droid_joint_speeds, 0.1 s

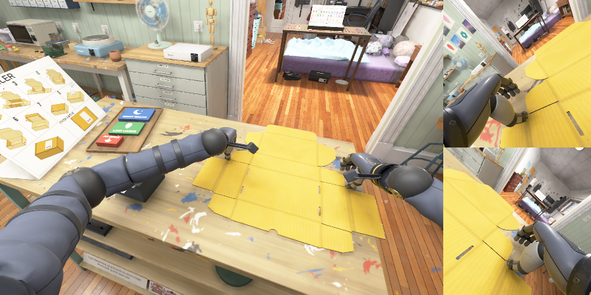R joints 65 44 -73 91 36 -45 47, 687 -185 24, 31 8 -95, 92 21 32, 45, tips 15 17 124, 21 77 125, 4 77 125, -13 78 122, -28 79 109. L joints 59 38 -64 94 19 -66 62, 684 199 24, 31 4 -95, -94 -10 -31, 45, tips 16 -17 124, 21 -77 125, 4 -77 126, -12 -77 122, -27 -80 109. Torso joints 622. Base. Head 20 39. Camera 128 30 505, 73 27 -63, 34 -94 0

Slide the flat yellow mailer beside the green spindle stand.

[-0.01, 0.02, 0.00, 0.02, 0.01, 0.00, -0.01, 0.44, 0.000, 0.000, 0.000, 0.000, 0.000, 0.000, 0.000, 0.000, 0.000, 0.000, 0.000, 0.000, 0.000, 0.000, 0.000, -0.01, -0.01, 0.00, 0.02, -0.01, -0.02, 0.02, 0.43, 0.000, 0.000, 0.000, 0.000, 0.000, 0.000, 0.000, 0.000, 0.000, 0.000, 0.000, 0.000, 0.000, 0.000, 0.000, 0.000, 0.000, 0.000, 0.00, 0.00, 0.00]
